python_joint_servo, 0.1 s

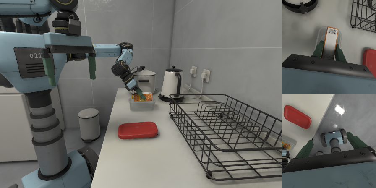R joints 107 8 -90 73 -75 97 -114, 476 1 259, 0 0 -100, 0 -100 0, 110. L joints 103 72 -122 128 42 -83 -70, 420 408 85, 46 44 -77, 70 -72 0, 36. Torso joints 227. Camera 887 -176 345, -60 73 -31, 77 64 2
right.servo_j([1.868, 0.143, -1.566, 1.272, -1.303, 1.700, -1.995])
right.gripper.move(0.110)
left.servo_j([1.804, 1.250, -2.126, 2.241, 0.736, -1.455, -1.224])
left.gripper.move(0.036)
torso.move(0.227)

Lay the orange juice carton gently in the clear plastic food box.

right.servo_j([1.870, 0.143, -1.564, 1.270, -1.301, 1.703, -1.995])
left.servo_j([1.750, 1.228, -2.160, 2.211, 0.672, -1.411, -1.175])
left.gripper.move(0.032)
torso.move(0.225)
